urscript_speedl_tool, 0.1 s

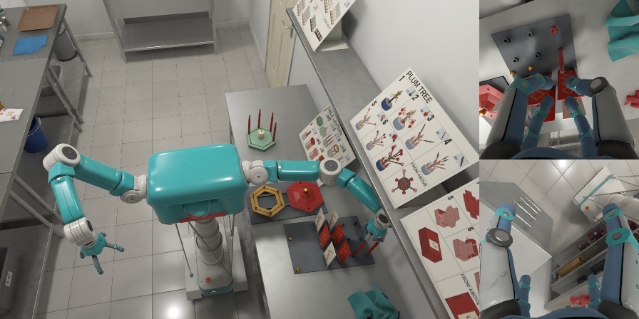R -524 1167 405, 0 100 0, 99 0 17, 126, tips 0 -73 123, 72 0 123, 0 72 123, -72 0 123. L 589 1318 538, 0 100 0, 64 0 -77, 26, tips 0 20 124, 19 0 123, 0 -20 123, -20 0 123. Base. Camera 2451, 0 81 59, 100 0 0

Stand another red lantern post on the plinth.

speedl(in_tool([0.000, 0.000, 0.000, 0.00, 0.00, 0.00]), a=5) # right
rq_move(0) # right
set_thumb([0.000, 0.000, 0.000]) # right
set_index([0.000, 0.000, 0.000]) # right
set_middle([0.000, 0.000, 0.000]) # right
set_ring([0.000, 0.000, 0.000]) # right
speedl(in_tool([-0.006, 0.009, 0.185, 0.00, 0.00, 0.00]), a=5) # left
rq_move(202) # left
set_thumb([0.000, 0.000, 0.000]) # left
set_index([0.000, 0.000, 0.000]) # left
set_middle([0.000, 0.000, 0.000]) # left
set_ring([0.000, 0.000, 0.000]) # left
set_base([0.000, 0.000, 0.00])
